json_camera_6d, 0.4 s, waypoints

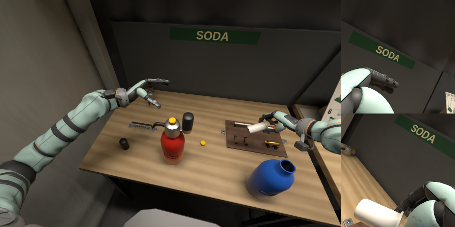R 357 49 552, -26 43 86, -23 -90 38, 14, tips 13 23 104, 13 60 105, 5 38 53. L -27 -67 479, 96 29 -1, -26 84 -47, 81, tips 13 10 103, 18 -89 104, 3 -89 105. Base. Head 12 43. Camera 620, -2 -66 -75
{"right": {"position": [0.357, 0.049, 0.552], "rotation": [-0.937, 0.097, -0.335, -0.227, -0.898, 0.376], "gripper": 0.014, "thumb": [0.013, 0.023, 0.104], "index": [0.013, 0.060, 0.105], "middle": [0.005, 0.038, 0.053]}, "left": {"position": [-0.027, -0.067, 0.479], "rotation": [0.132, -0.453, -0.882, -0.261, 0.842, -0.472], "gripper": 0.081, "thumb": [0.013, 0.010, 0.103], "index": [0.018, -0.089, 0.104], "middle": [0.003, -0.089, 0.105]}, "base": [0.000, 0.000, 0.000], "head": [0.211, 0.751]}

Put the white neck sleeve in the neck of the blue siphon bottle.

{"right": {"position": [0.352, 0.040, 0.499], "rotation": [-0.804, 0.517, -0.294, -0.571, -0.808, 0.142], "gripper": 0.000, "thumb": [0.014, 0.036, 0.100], "index": [0.014, 0.047, 0.102], "middle": [0.005, 0.038, 0.053]}, "left": {"position": [-0.027, -0.067, 0.479], "rotation": [0.133, -0.454, -0.881, -0.261, 0.842, -0.473], "gripper": 0.081, "thumb": [0.013, 0.010, 0.103], "index": [0.018, -0.089, 0.104], "middle": [0.003, -0.089, 0.105]}, "base": [0.000, 0.000, 0.000], "head": [0.208, 0.752]}
